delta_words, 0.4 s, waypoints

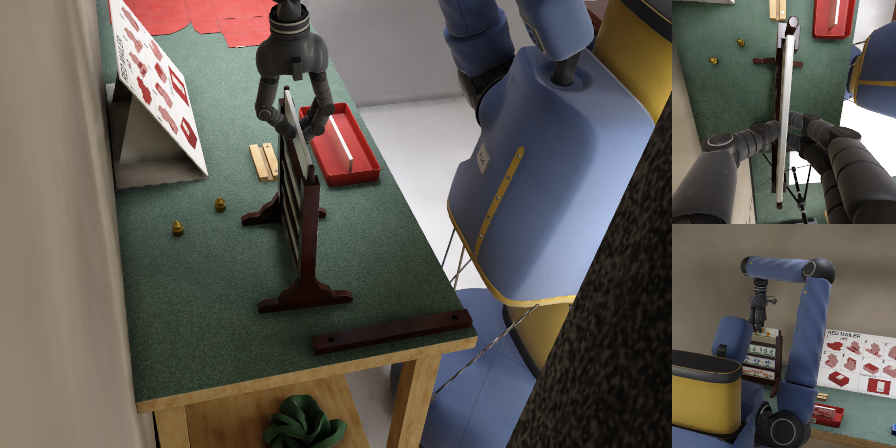R -21 702 1011, 9 100 2, 97 -9 21, 2, tips 0 -14 176, 15 10 177, -15 10 177. Base. Camera 1010, 4 67 74, 100 -6 0

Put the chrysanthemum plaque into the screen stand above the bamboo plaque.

R right 1 down 4 tipaway 0 close 2t500524488i500480490m500482491 B500500501
